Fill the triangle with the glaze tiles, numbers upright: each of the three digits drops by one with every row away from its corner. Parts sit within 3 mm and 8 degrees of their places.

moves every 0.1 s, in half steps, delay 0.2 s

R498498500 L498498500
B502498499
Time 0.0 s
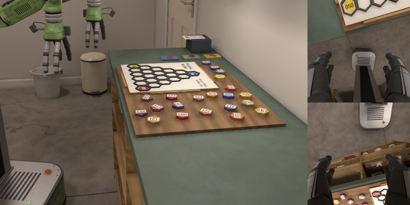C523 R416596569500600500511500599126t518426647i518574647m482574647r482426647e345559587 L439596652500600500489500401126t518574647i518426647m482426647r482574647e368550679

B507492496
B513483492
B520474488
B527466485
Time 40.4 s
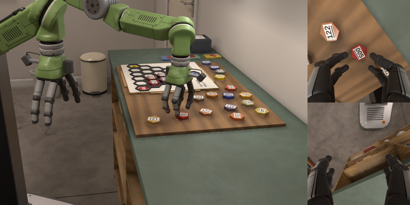C523 R437596473500600500532500595126t518426647i518574647m482574647r482426647e372559505 L522620530500600500442500418051t518534647i518466647m482467647r482533647e456542568

L498522502t500495500i500505500m500505500r500495500
L498514502t500495500i500505500m500505500r500495500
L498506502t500496500i500504500m500504500r500496500
L496498503t500498500i500501500m500501500r500499500
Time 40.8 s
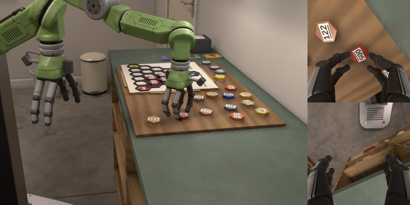C523 R437596473500600500532500595126t518426647i518574647m482574647r482426647e372559505 L522624530500600500442500419044t518531646i518470646m482471646r482529646e457543568

L496488503t500497499i500505499m500505499r500495499
L496476503
L493462507500494498500t500497499i500506499m500505499r500495499
L485458519500484500500t500497500
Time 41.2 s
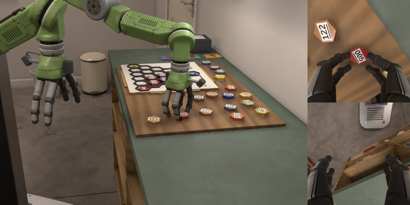C523 R437596473500600500532500595126t518426647i518574647m482574647r482426647e372559505 L522625531500600500442500419040t518528646i518472647m482474646r482526646e457543568

L473460540500464500500t500496500
L458468559500444500500
L447484575500428502500
L444494581500418502500
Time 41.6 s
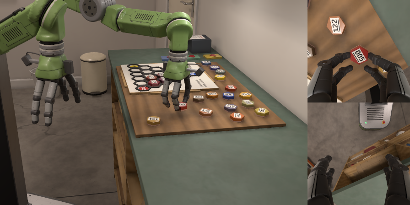C523 R437596473500600500532500595126t518426647i518574647m482574647r482426647e372559505 L519617534501600500453500412039t518528647i518473646m482478646r482522646e451546572

L444500583500414502500
L444500585502414502500
L446500585502414502500
L451502586500414502500
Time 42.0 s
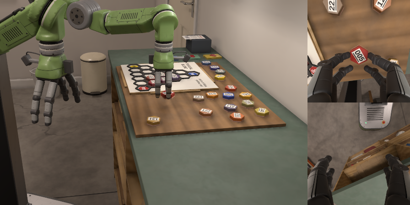C523 R437596473500600500532500595126t518426647i518574647m482574647r482426647e372559505 L508614551501600499508499400039t518528647i518473647m482478646r482522645e437555583

L453502588500414502500
L453504588502416502500
L458506581502422502500
L464506570500434502500
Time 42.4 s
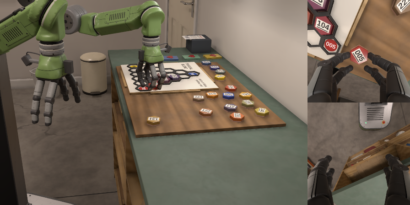C523 R437596473500600500532500595126t518426647i518574647m482574647r482426647e372559505 L498614569501600499565499424039t518528647i518473647m482478646r482522645e424561593

L476506547500454502500
L486508525502476502500
L496508511502490502500
L497510505
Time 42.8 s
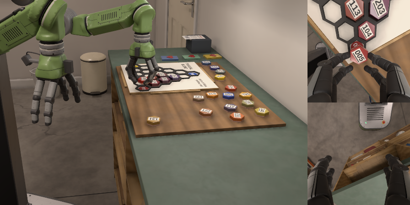C523 R437596473500600500532500595126t518426647i518574647m482574647r482426647e372559505 L490615583500600499592499462039t518528647i518473647m482478646r482522645e416565598

L498508500
L498504500
L498500500
hold
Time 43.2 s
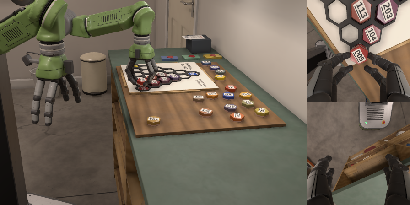C523 R437596473500600500532500595126t518426647i518574647m482574647r482426647e372559505 L490618584499600500594501466039t518528647i518473647m482478646r482522645e415565598

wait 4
L498498498
hold
hold
hold
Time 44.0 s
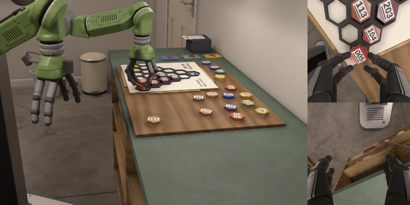C523 R437596473500600500532500595126t518426647i518574647m482574647r482426647e372559505 L490618584499600500594501466039t518528647i518473647m482478646r482522645e415565598

L500512500
L502524500500502498500t500497499i500504499
L500522500t500499500i500501500
L500510500t500501500i500499500m500499500r500501500
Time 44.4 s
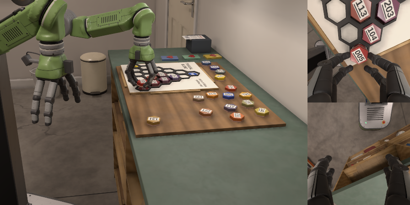C523 R437596473500600500532500595126t518426647i518574647m482574647r482426647e372559505 L490620584499600500594501466039t518528647i518473647m482478646r482522645e415566598

L498504500500500500500t500501500i500499500m500498500r500502500
Lt500502500i500498500m500497500r500503500
Lt500503500i500498500m500497500r500503500
Lt500504500i500496500m500496500r500504500
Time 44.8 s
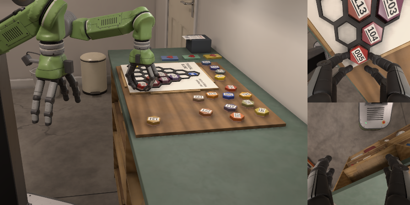C523 R437596473500600500532500595126t518426647i518574647m482574647r482426647e372559505 L490622584500600500594500465041t518529647i518471647m482477646r482523646e415567598

Lt500502500i500498500m500494501r500506501
Lm500494501r500506501
L498496500t500501500i500498500m500494501r500506501
L498486500t500502500i500497500m500495500r500505500
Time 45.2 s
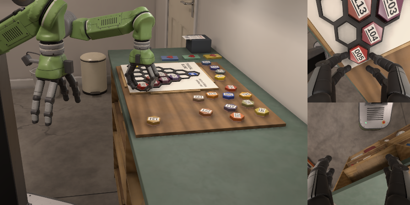C523 R437596473500600500532500595126t518426647i518574647m482574647r482426647e372559505 L490622584500600500594500465047t518532647i518469647m482473646r482527646e415567598

L498474498
L498468490
L503470473500498500500m500499500r500501500
L509482439500494500500
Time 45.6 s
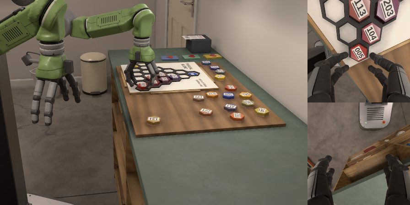C523 R437596473500600500532500595126t518426647i518574647m482574647r482426647e372559505 L490619584500600500594500465051t518533647i518466647m482467646r482533646e415566598

L514492408500490500500
L517498383500488500500
L519498370500486500500
L520498364498486500500
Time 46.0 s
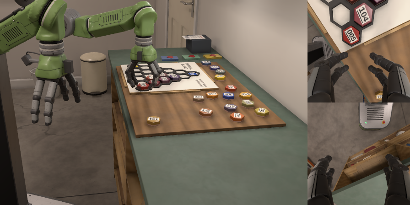C523 R437596473500600500532500595126t518426647i518574647m482574647r482426647e372559505 L493616569500600501595500470052t518534647i518466647m482466646r482534646e420565594

L518498367498486498500
L518500367498484498500
L517504369498484498500
L516508379498488498500
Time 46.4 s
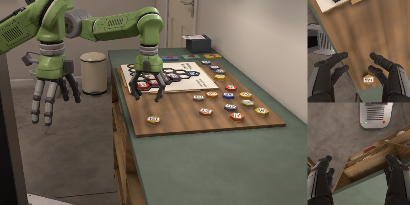C523 R437596473500600500532500595126t518426647i518574647m482574647r482426647e372559505 L497616540500600501598500480052t518534647i518466647m482466646r482534646e431562582

L514514400498490498500
L510516435498492498500
L504516469
L500512490
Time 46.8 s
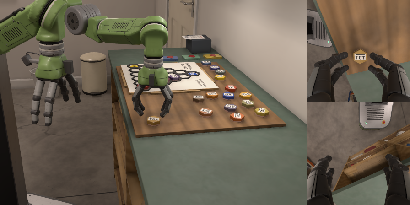C523 R437596473500600500532500595126t518426647i518574647m482574647r482426647e372559505 L501618516500600501599500489052t518534647i518466647m482466646r482534646e441555566

L500506500
hold
hold
hold
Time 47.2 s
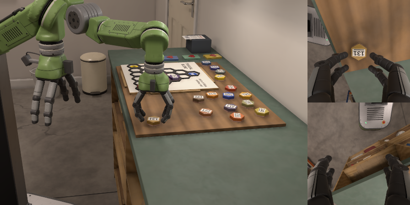C523 R437596473500600500532500595126t518426647i518574647m482574647r482426647e372559505 L501620513500600501599500490052t518534647i518466647m482466646r482534646e442554563

hold
hold
L499498504
hold
hold
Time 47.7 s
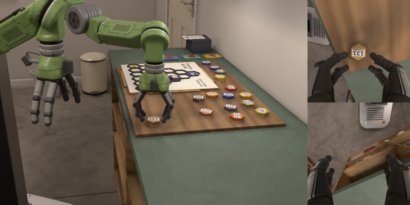C523 R437596473500600500532500595126t518426647i518574647m482574647r482426647e372559505 L501621513500600500599500490052t518534647i518466647m482466646r482534646e442554563

hold
L497512505t500497500i500503500m500503500r500497500
L495524505t500496499i500506499m500505499r500495499
L495524505t500498500i500502500m500502500r500498500
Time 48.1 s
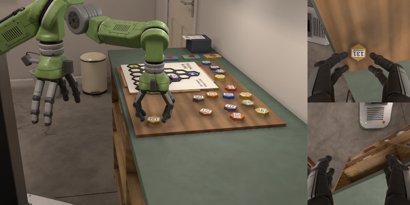C523 R437596473500600500532500595126t518426647i518574647m482574647r482426647e372559505 L501620514500600500599500490052t518534647i518466647m482466646r482534646e442554564

L496514503t500495500i500505500m500504500r500496500
Li500504501m500504501r500496501
Lt500495500i500505500
L498486502t500499500i500501500m500501500r500499500
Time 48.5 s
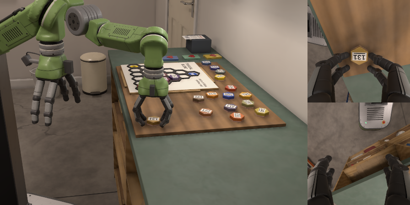C523 R437596473500600500532500595126t518426647i518574647m482574647r482426647e372559505 L501625514500600500599500490045t518530647i518470647m482470646r482530646e442556564

L498474502t500497499i500505498m500503499r500497499
L500464510498496500500
L499460527500490500500t500495499i500507499m500505499r500495499
L500460557500476500500i500506499
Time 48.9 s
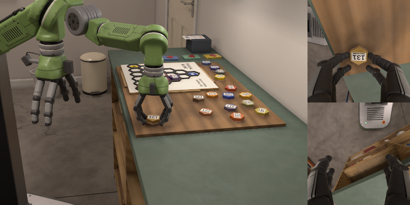C523 R437596473500600500532500595126t518426647i518574647m482574647r482426647e372559505 L501623514500600500599500490040t518528647i518472647m482473646r482527646e442555564

L500470587500462502500
L500484614500452502500m500501500r500499500
L501494628500446500500
L500500632502444500500
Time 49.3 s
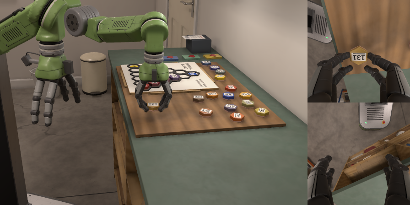C523 R437596473500600500532500595126t518426647i518574647m482574647r482426647e372559505 L501615525500600500600500507038t518527647i518473647m482478646r482522646e439558571

L500500632502444502500
L500500634502442502500
L500500634502442502500
L498500635500442502500
